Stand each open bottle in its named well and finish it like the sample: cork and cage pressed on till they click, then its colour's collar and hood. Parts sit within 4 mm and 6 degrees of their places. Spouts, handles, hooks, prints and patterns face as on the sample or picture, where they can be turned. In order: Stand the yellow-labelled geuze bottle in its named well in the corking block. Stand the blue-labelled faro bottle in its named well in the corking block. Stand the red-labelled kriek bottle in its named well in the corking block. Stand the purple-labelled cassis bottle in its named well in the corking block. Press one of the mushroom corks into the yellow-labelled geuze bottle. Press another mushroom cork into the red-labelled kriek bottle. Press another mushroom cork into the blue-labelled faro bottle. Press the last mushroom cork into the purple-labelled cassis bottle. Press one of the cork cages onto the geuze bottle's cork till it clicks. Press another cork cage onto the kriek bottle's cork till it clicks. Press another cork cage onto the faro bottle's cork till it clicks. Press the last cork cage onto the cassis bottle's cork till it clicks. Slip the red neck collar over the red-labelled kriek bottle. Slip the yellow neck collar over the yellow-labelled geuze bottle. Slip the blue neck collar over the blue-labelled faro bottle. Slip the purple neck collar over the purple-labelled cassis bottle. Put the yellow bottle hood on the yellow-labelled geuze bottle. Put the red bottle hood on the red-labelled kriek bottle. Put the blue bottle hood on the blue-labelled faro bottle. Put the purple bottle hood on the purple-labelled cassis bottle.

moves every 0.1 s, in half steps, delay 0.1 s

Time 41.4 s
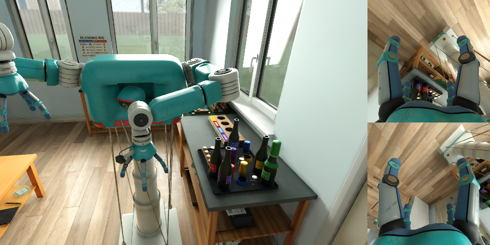C526 R379559391499600501599500514126t500427623i572500623m500572623r428500623e319526427 L465609391499600500401499485126t500573623i573500623m500427623r427500623e532539418

B477509506
hold
hold
hold
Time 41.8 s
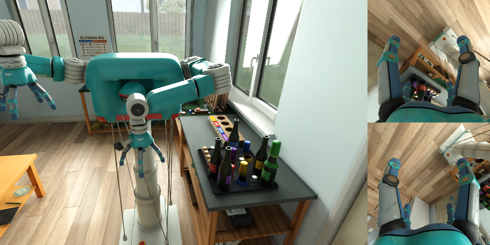C526 R381559397499600501599501515126t500427623i572500623m500572623r428500623e320526431 L467608397499600500401499484126t500573623i573500623m500427623r427500623e532539425

hold
R494492519
hold
hold
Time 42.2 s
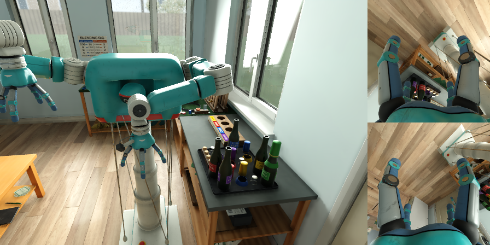C526 R380558399499600500599501515126t500427623i572500623m500572623r428500623e320526431 L467608399499600499401499484126t500573623i573500623m500427623r427500623e532539425

hold
hold
hold
Le504516500 B500500500
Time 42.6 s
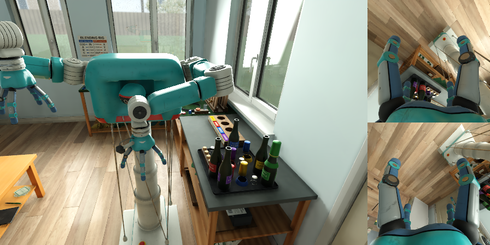C526 R380558398499600500599500515126t500427623i572500623m500572623r428500623e320526431 L467608398499600499401499484126t500573623i573500623m500427623r427500623e532539425

Re500500500 Le509544500
Le506566501
Le504580505
L498498503e498586508
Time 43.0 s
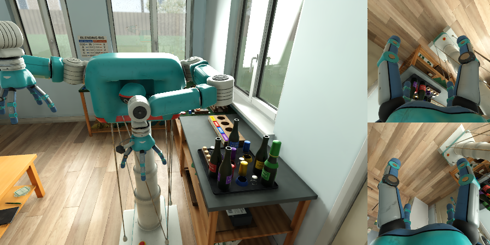C526 R380558397499600501599501515126t500427623i572500623m500572623r428500623e320526431 L467608398499600500401499484126t500573623i573500623m500427623r427500623e534552425

L498498503e494580510
Le486576513
Le479578516
Le473576519
